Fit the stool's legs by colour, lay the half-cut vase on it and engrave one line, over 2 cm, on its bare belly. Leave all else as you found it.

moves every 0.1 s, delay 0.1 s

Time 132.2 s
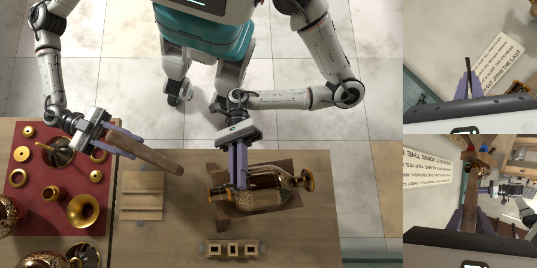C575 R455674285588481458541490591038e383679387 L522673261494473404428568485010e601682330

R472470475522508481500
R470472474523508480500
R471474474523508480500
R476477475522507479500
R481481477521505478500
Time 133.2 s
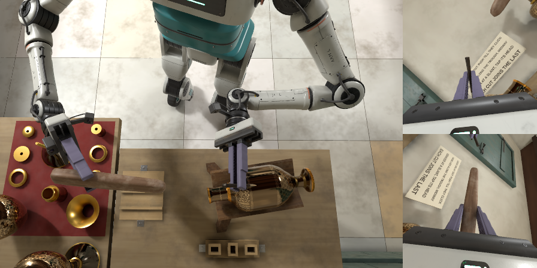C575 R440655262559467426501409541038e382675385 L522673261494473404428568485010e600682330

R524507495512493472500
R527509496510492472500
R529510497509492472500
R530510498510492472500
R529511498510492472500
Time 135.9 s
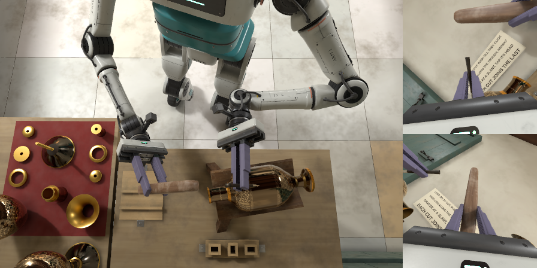C575 R479677259544453424423436495038e416700377 L524675261494473404428568485010e602681330

R433433494500503471500
R428430495499502472500
R477479500499500492500
R550547503501498521500
R586583506502496538500
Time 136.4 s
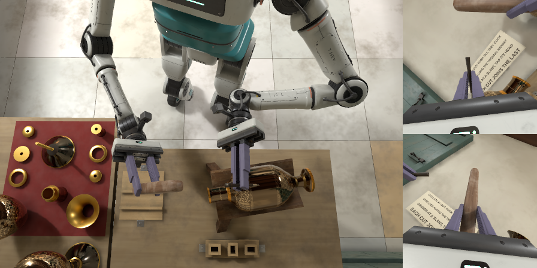C575 R472670259537447424416445497038e416700377 L524675261494473404428568485010e602681330

R517517501500499507500
R431432494499503470500
R431433495499502473500
R484485500499500494500
R555551503500498522500
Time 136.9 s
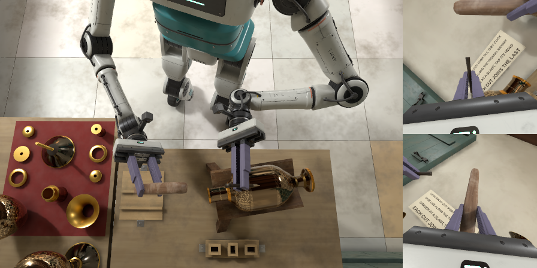C575 R468667258535446423414449496038e414700378 L524675261494473404429568485010e602681330

R589584506501496537500 L500500499
R518517502500500507500 L497497499
R431433495499504471500 L494494500
R430433495499502473500 L494494501
R472474500 L498497500
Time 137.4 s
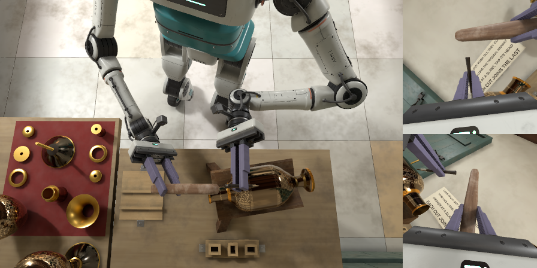C575 R470668258536447423415447497038e414700378 L522673261494474404428568486010e601682330

hold
hold
hold
hold
R502501499498499501500 L503503500
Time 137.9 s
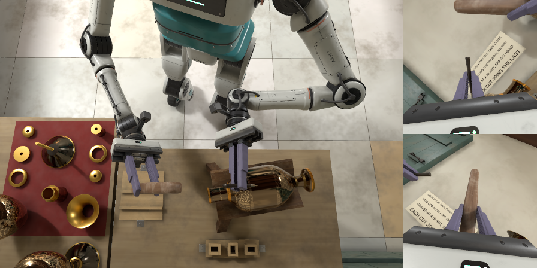C575 R468666258534445424414450497038e414700378 L522673261494474404428568486010e601682330

R513511500497498507500 L506506501
R559555504499495526500
R588585507501495538500
R517516502501500507500 L501501500
R433434495500503472500
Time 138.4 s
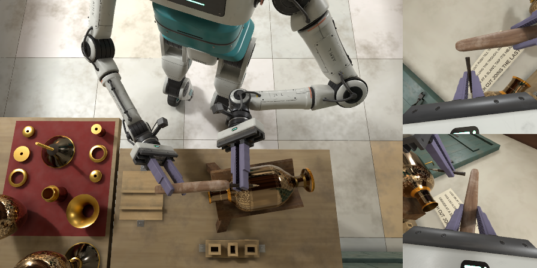C575 R490687260554457427434425495041e419699375 L525675260495474404429568485010e602681330

R427430495500502473500
R477478499500500493500
R550546503501497521500
R587583506501495537500
R517517501500500507500
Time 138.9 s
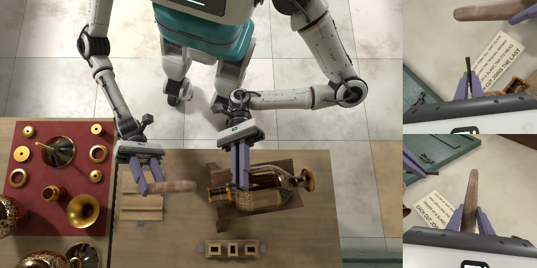C575 R484681260551455427429430494038e417698374 L524675261494473404428568485010e602681331

R431433494499504471500
R431434495499503472500
R484485500500500494500
R555552504501497523500
R588585506501496538500 L500500499
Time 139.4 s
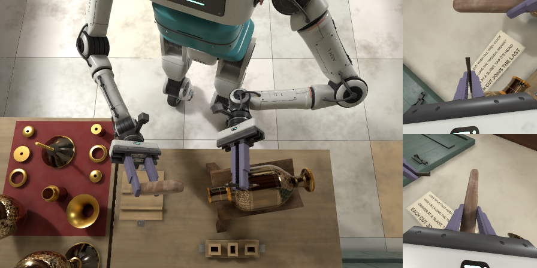C575 R472670259541447426419442496038e414698375 L524675261494474404428568486010e602681330

R518517501500500507500 L497497499
R432434495500503471500 L494494499
R430434495500502473500 L494494500
R473473499
R498496499500500499500
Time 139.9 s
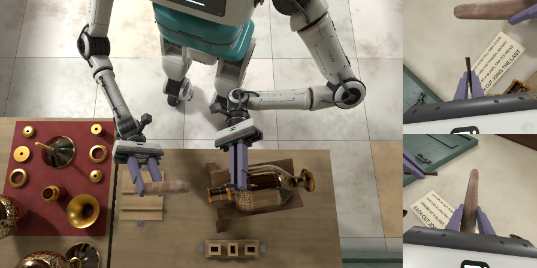C575 R468667258538445426415447496038e412698377 L522673261494474404428568486010e601682330

hold
R500500501499501499500 L499499500
hold
R501500500
L501500500
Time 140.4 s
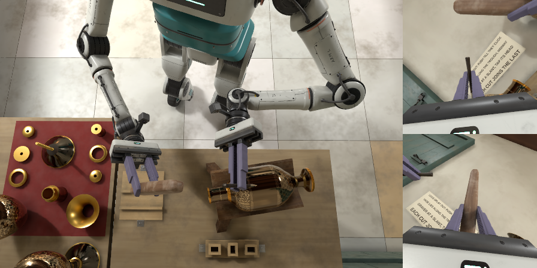C575 R468666258537444426415448497038e413698377 L522673261494474404428568486010e601682330

R503501500 L504503501
R514511501500499504500 L507506501
R560555504501497524500 L506504501
R587584507501496538500
R517517502500499507500 L500501500
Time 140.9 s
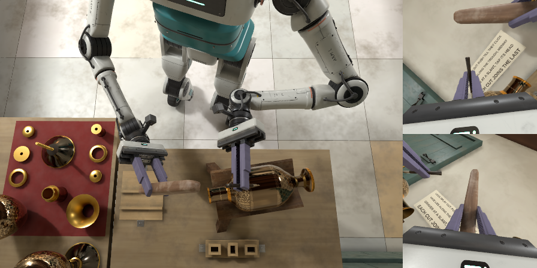C575 R486682260551455427430429494037e418698374 L524674261494473404428568486010e602681331

R433435495500503471500
R427430495499502474500
R477478500500499494500
R549546503501497522500
R586582506501496537500
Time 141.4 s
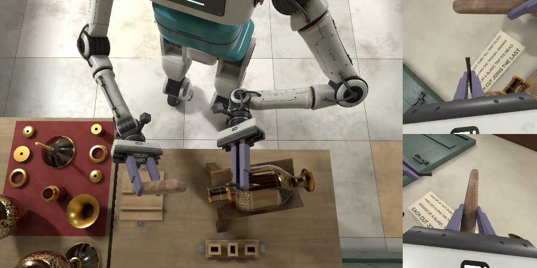C575 R473670259541447426418442496037e414698375 L524675261494474404428568486010e602681331

R517517501500499506500
R431433494500503470500
R430434495500503472500
R484485500499500494500
R555552503500497523500
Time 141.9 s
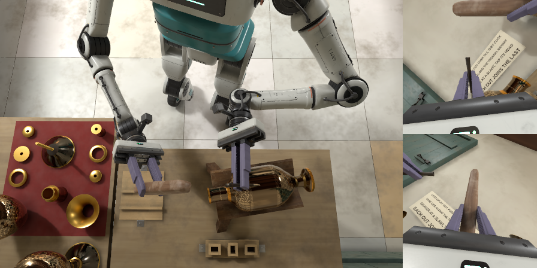C575 R469667259538445426415447496037e412698376 L524675261494474404428568486010e602681331

R588584506501496538500
R517517501500500507500 L498497499
R432434495500504471500 L494494499
R430434495500503473500 L493494500
R473474500499500490500 L497497501
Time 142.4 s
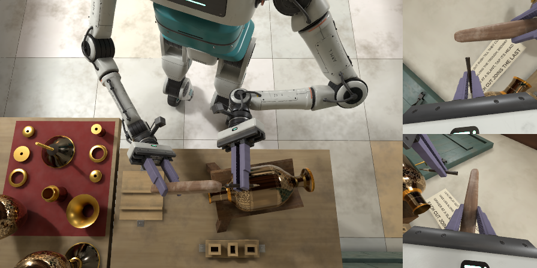C575 R476673259542448426420440496037e415698376 L523674260494474404428568486010e601682330

hold
hold
R500499500
hold
R500499500500501499500 L501501500
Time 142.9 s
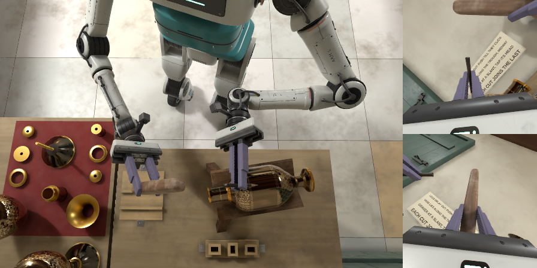C575 R469667259538444426415447497037e412698377 L523673261494474404428568486010e601682330

R499498500 L504503500
R507506500501500502500 L506506501
R554551503502498522500
R587584506501496537500
R518517502500499507500
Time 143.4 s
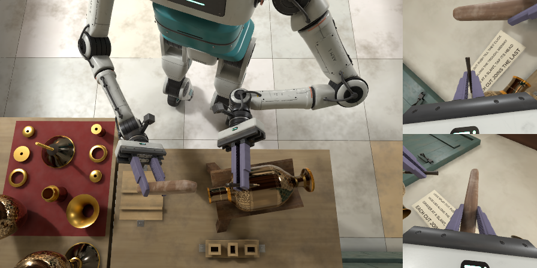C575 R484681260549455426428431495037e418699374 L524674261494474404428568486010e602681331

R431433495499503471500
R430435496499503472500 L498500500
R484485500500500494500
R555552503501497523500
R588585506501496537500
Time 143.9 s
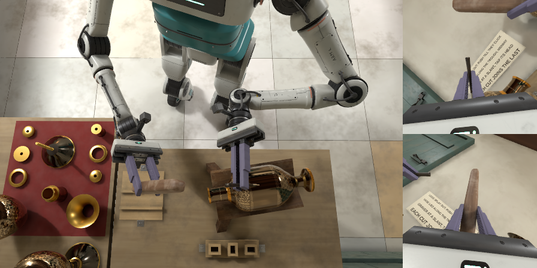C575 R473670259541447426418443496037e415698375 L524674261494474404428568486010e602681331

R518517501500500507500
R433433495500503471500e485501512
R431434495499502474500e481498509
R484486500500500495500e493498502
R554552503501497523500e509499493
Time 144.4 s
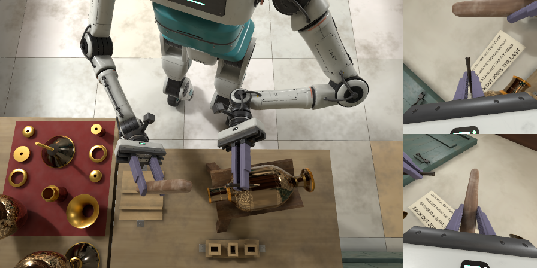C575 R470668259537445425415447497037e414699377 L524674261494474404428568486010e602681331

R587584506501495538500e522500487
R517517501500499507500e506501498 L497497500
R434434495500503472500 L492494500
R431433496500502474500 L493494500
R473473500
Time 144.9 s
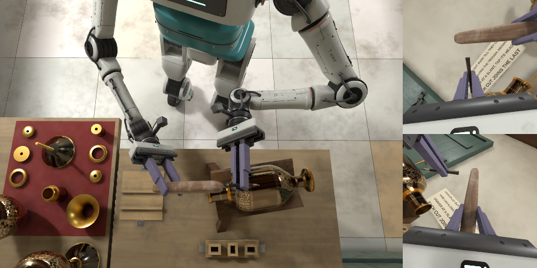C575 R472669259538446425417445497037e414699377 L523673261494474404428568486010e601682330

hold
R500499499499500500500 L501500500499500500500
R499500500
hold
hold
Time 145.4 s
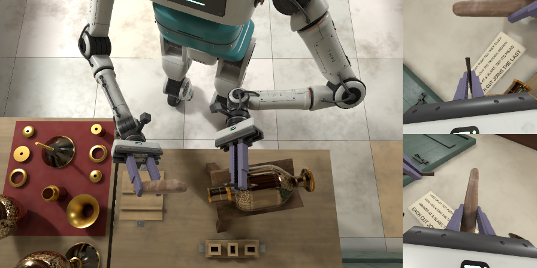C575 R469667258537445425415447497037e413699377 L523673261494473404428568485010e601682330

hold
R499497500500501498500 L504503500
R506504501500501501500 L508506500
R554550504501498522500
R586584506502496537500 L502501500
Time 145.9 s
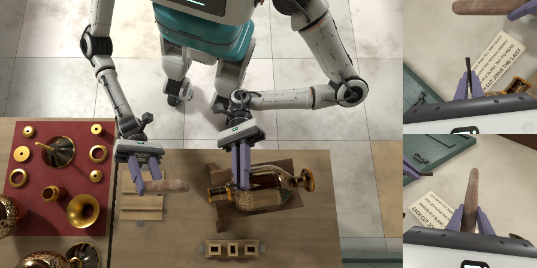C575 R479676259545451425423436496037e416699376 L525674261494473404428568485010e603681331

R517516501500499506500
R432432495499503470500
R431434496499503472500
R484486500500500494500
R555552502501497523500
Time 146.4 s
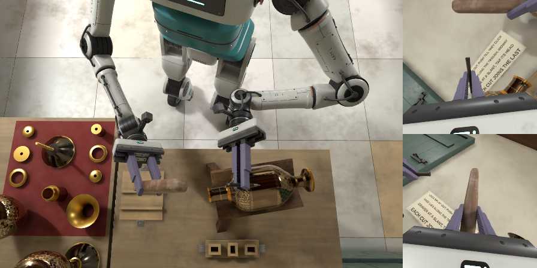C575 R471668259537445425415447497037e414699378 L525674261494473404428568485010e603681331

R587584505501496538500
R517516502501500507500
R433433495500503471500
R431434496499502474500
R484485500500500495500
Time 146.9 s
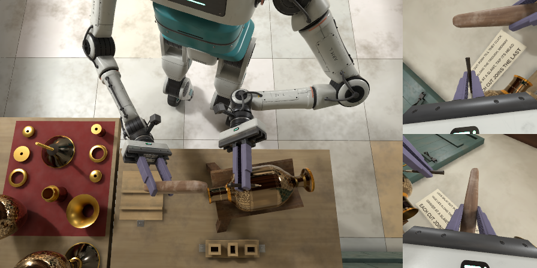C575 R470667259537445425415447497037e414699378 L524674261494473404428568485010e603681331

R555552503501497523500
R589585506501496538500 L500500500
R517517501500500507500 L497497500
R434434495500503472500 L492494500
R430432496499501475500 L493493500
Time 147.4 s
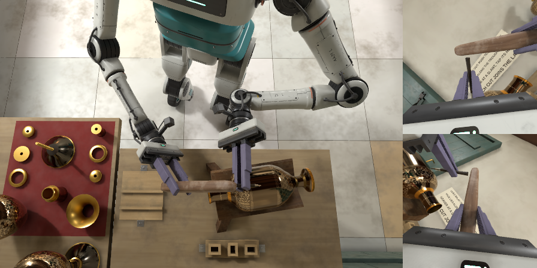C575 R477674259541449424420440497037e416700377 L524673261494473404428568485010e602682330

R473473500499499491500
hold
hold
R499500500
R499500500500501499500
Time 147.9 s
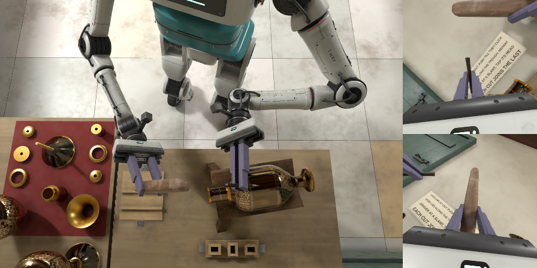C575 R470667259537446425415447496037e413699377 L523673261494473404428568485010e601682330

hold
hold
R498496500501501499500 L504503501501500500500
R506503500502501502500 L508506501502499500500
R554550503502498522500 L506505500
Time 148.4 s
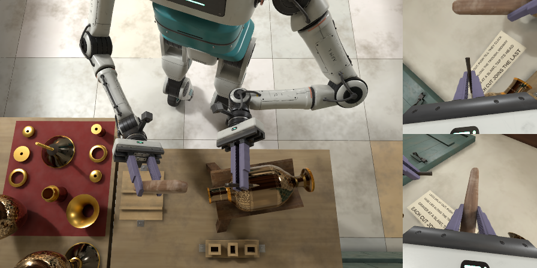C575 R471667259536447423416446497037e414700378 L525674261495474403428568486010e603681331

R586584507502495537500
R517517502500499507500 L501501499
R432432494499504471500 L500500500
R431434495499503472500
R484485500500500494500
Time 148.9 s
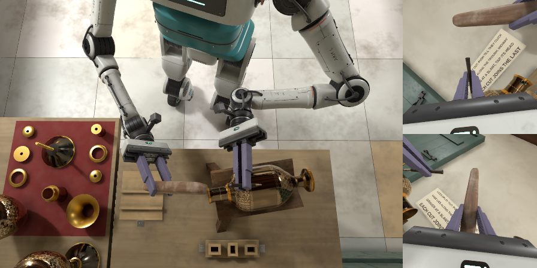C575 R470667259536447423415447497037e414700378 L525674261495475403428568486010e603681331

R554552503501497523500
R588584506501495537500
R517516502500499506500
R432433495500504471500
R431434495500503474500
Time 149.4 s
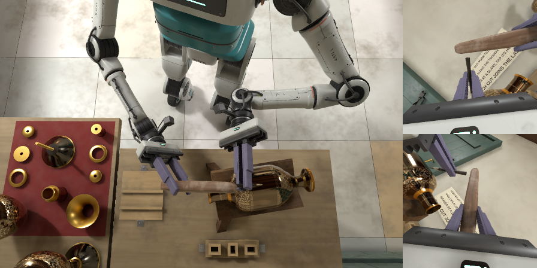C575 R477673259540450423419441496037e416700378 L525674261495475403428568486010e603681331

R485485499500500496500
R555552503501497523500
R588584507501495537500
R517516502500499507500 L497497500
R434435495500503472500 L492494500
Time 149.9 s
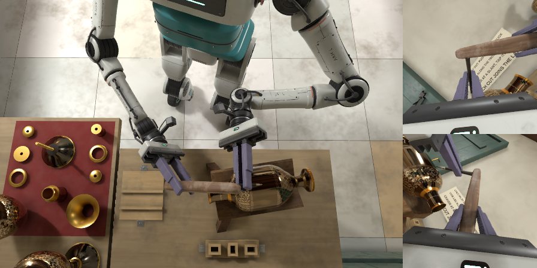C575 R488684260549458423430429495038e419701376 L525674261496475403428568485010e602681331

R431433495499501475500 L493493500
R473474499
R497496499500500499500
hold
hold
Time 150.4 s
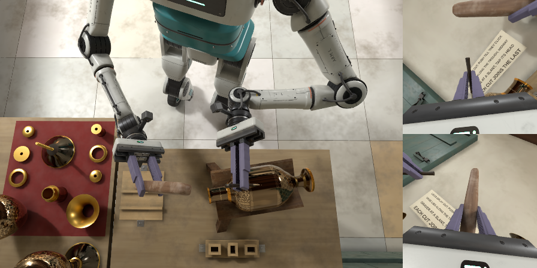C575 R471667258537448423416446496037e413699378 L524673261495475403428568486010e601682330

L500500500
R500500500499500499500 L501501500
R496500498496498498500 L504503501499501500500
R502508497494496501500 L506505501
R551553501496494522500 L505505500
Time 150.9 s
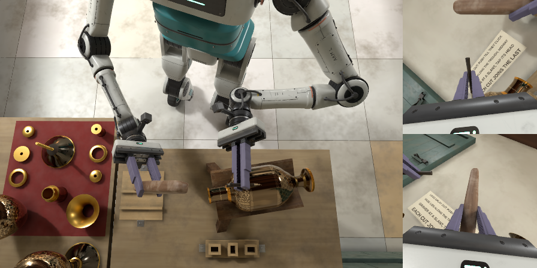C575 R470669258539444427416446496037e413697375 L525674261494474404428568486010e603681331

R586584506499495537500 L502502500
R517517501501500506500
R431433494501503470500
R430434495500502472500
R484484500500500494500
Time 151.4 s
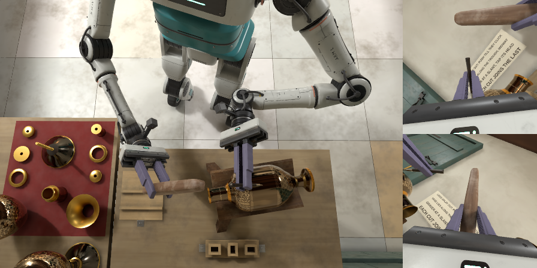C575 R469668257539442428415448496037e413696374 L525674261494474404428568486010e603681331

R556552504501498523500
R588585507500497538500
R517517501500500507500
R432434494500503471500
R431435495500502474500
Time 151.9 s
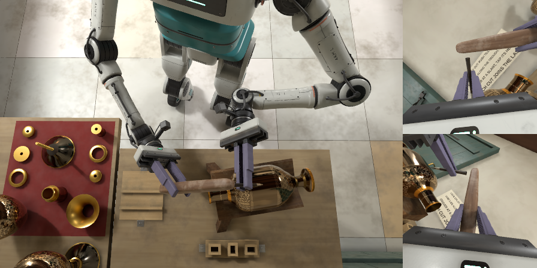C575 R476674258543446428420441496037e416697373 L526674261494474404428568486010e604681331

R484484500500499495500
R555551503501497523500
R588585506500497538500 L500500500
R517517501500500507500 L497497499
R433434495501502471500 L493493500
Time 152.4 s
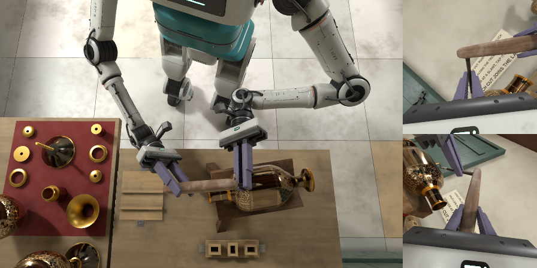C575 R488685259553454429430429495038e419697372 L525674261495474404428568486010e603681331

R430433495500502474500 L494493500
R473474500500500491500
R498497500500500499500
L501500500499500500500
hold
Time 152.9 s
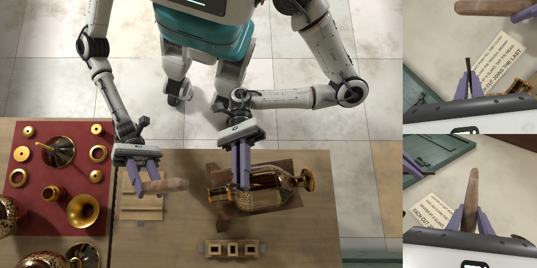C575 R470668258540443428415447496037e413696374 L524673261494473404428568485010e602681331

hold
R501496498500500498500 L504503500
R510501498501500501500 L507506501
R556547502501499522500 L506504501
R587582506500497536500 L502501500
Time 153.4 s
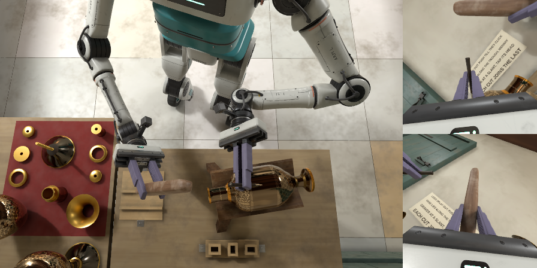C575 R474670257542445428418443495037e414696374 L526674261494473404428568485010e603681331

R517517501500500506500
R431432494500502471500
R430433496499501473500
R484484500499500493500
R555552503500499522500
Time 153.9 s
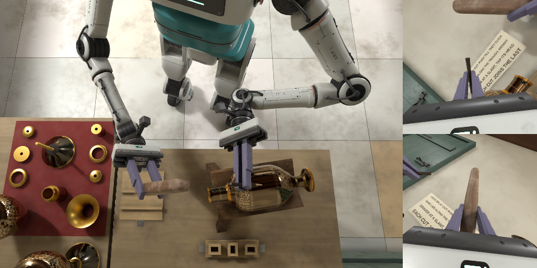C575 R472668257540444428416447495037e414696374 L526674261494473404428568485010e604681332

R588585507500497537500
R517517502500500507500
R432434494501503471500
R431434495500502473500
R484485500499499495500
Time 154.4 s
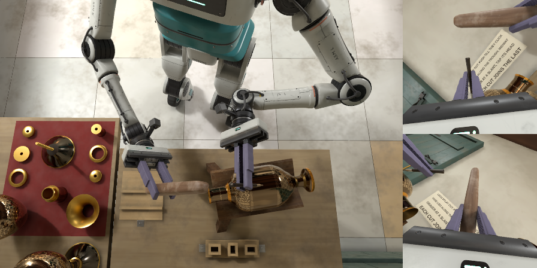C575 R471668257538443427415448496037e415697374 L526674261494473404428568485010e604680332

R555552504500498523500
R588584507500497537500
R518517502500500507500 L497497500
R433434494501502472500 L493494500
R430433495501501474500 L493493500
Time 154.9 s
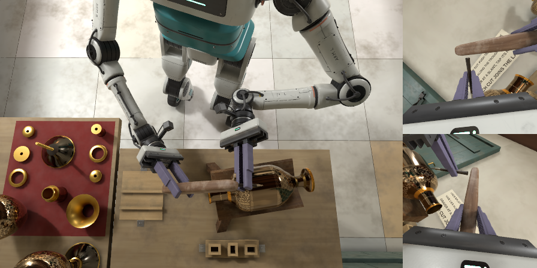C575 R484680257548450428425434495038e421698372 L525674261494473404428568485010e603681331

R473474500500500491500
R498497500499500499500
hold
hold
hold
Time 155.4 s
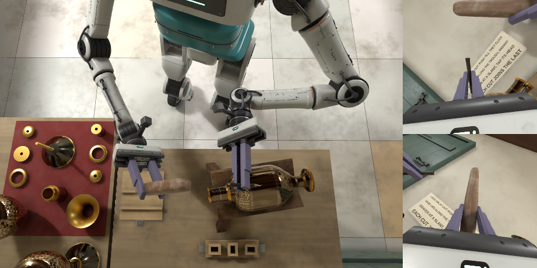C575 R471668257539443428415447496037e414696374 L524672261494473404428568485010e602681331

R498498499501500499500 L504503500502499500500
R505504498502500502500 L507506500503499500500
R552550503502498522500 L505505500
R586583508500497537500
R518517502500500507500
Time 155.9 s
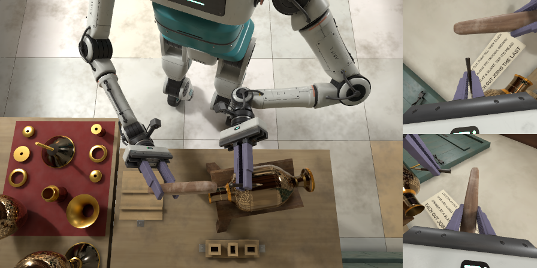C575 R490686258555458428434426493038e419697372 L526674261495476403428569486010e604681331

R432433493501503470500 L500500500500500501500
R432435494500502474500
R486487500499500495500
R556553505499498523500
R589585508499497537500
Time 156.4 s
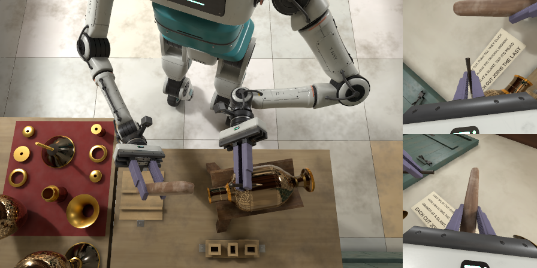C575 R481677257548452427425435493037e416696373 L526674261496476403428568486010e603681331

R518517502500500506500
R433434494501502471500
R428432494500502473500
R479480499500500493500
R552549504500498522500
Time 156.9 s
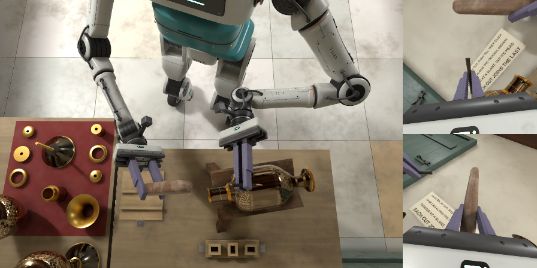C575 R472669257540445426416446494037e414697374 L526674261495476403428568486010e603681331

R587584508500496538500 L500500500
R518517502500499507500 L497497499
R432433493500503471500 L493493500
R430433494500502473500
R473474499500500490500
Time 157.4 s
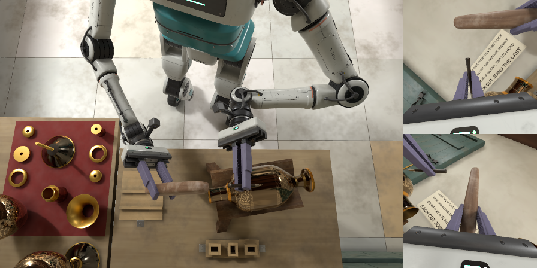C575 R471668257539445426415447495037e414697374 L524672261496476403428568486010e602681331

R498497499 L501500499
hold
hold
hold
R498499500501500499500 L504504501501500500500e502496499
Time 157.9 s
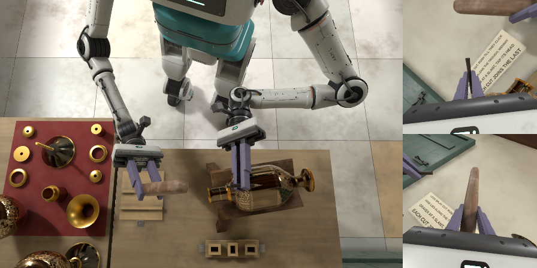C575 R470667256539444426415448495037e414696374 L524672260496476403428568486010e602681331

R506507500501500503500 L506508501
R553552505501498523500 L504505501501500500500
R586584509500496537500
R517517502500500507500
R432432492501503471500
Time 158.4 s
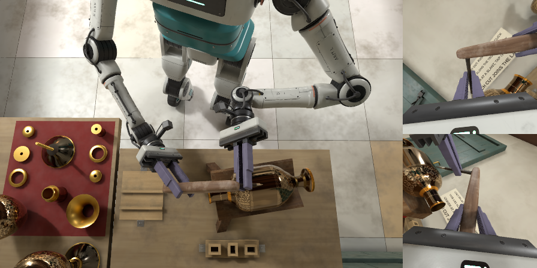C575 R487684258551456426429430493038e419698373 L526674261496477403428568487010e603680331

R432435494500502474500
R486487500499500494500
R557554505499498522500
R589585508499496537500
R517517502500500507500
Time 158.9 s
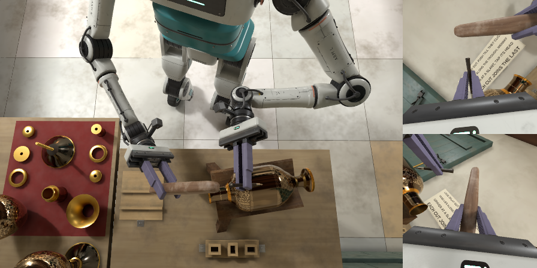C575 R491687258555459427434425492039e419697372 L526674261496477403428568487010e603680331

R433434493501503472500
R429432493501502473500
R480481499500500494500
R552549505500497522500
R587584508500496537500
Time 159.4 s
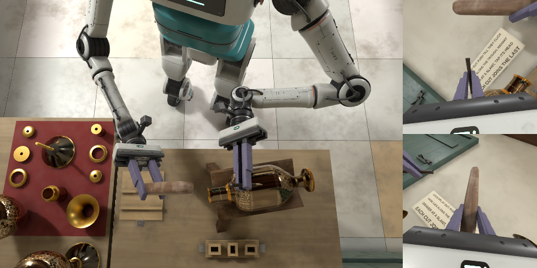C575 R480677257548453426424435492037e415696373 L526674261496477403428568487010e603680331

R517517501500500507500 L498497499
R433433493500503471500 L494494499
R430433494500502472500 L493494500
R473474499 L497497500
R498497499
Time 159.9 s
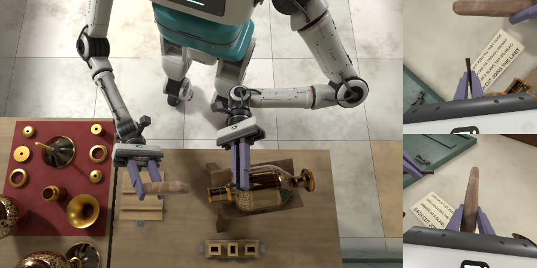C575 R470668256539446425415448494037e413697375 L524673261496477403428568487010e602681330

hold
hold
hold
R499500500500500499500 L504503500
R507510501500500503500 L506506501
